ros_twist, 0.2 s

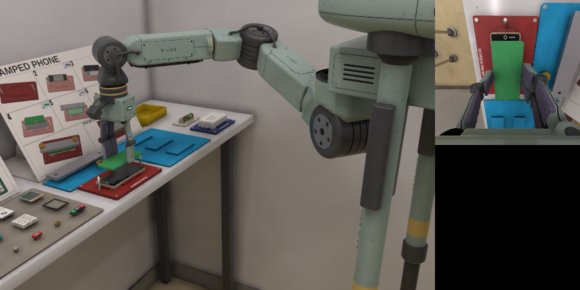R 730 162 889, 0 -1 -100, 98 18 0, 49. Base. Camera -131 837 1332, 59 -72 -37, -78 -63 -2

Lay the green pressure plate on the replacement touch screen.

twist: {linear: {x: -0.023, y: 0.023, z: -0.068}, angular: {x: 0.00, y: 0.00, z: 0.00}}
gripper: {position: 0.042}
cmd_vel: {linear: {x: 0.000, y: 0.000}, angular: {z: 0.00}}
